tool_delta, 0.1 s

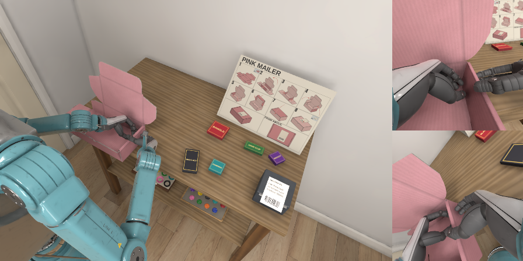R -180 770 598, -75 24 62, 61 61 50, 51, tips 15 14 125, 21 80 125, 4 79 125. L -207 811 635, 56 81 -17, -31 1 -95, 13, tips 14 -33 124, 22 -61 125, 4 -61 125. Base. Camera 841, 6 76 64, 100 -8 0

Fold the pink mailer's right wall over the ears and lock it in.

R499490515506500501485t500500500i500492500m501490499 L519507513498503501516t516512502i500495501m500497501 B500500500
